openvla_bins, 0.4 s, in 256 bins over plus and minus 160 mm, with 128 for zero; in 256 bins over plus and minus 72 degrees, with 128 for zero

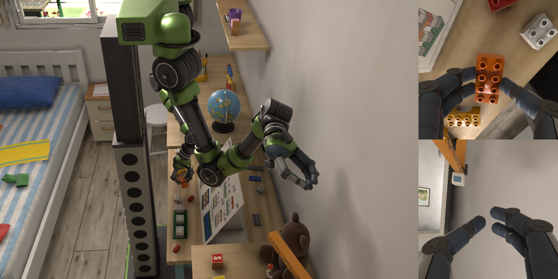R 239 105 905, 48 74 -47, 80 -16 57, 6, tips 0 -12 146, 12 11 147, -12 11 147. L -130 199 1807, -2 80 60, -84 31 -44, 25, tips 0 21 144, 12 -21 146, -12 -21 146. Base. Camera 1305, 2 -80 -61

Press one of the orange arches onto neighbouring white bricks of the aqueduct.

128 128 128 128 128 128 12 128 128 128 128 128 128 128 128 128 129 152 63 128 146 140 21 128 129 128 128 128 128 128 128 128 128 128 128
